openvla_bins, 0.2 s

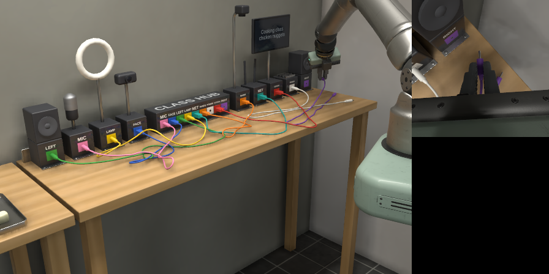R 454 -237 1801, 14 59 79, 98 -19 -3, 9. Camera 497, -3 -94 -35

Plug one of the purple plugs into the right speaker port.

128 128 129 127 105 110 0
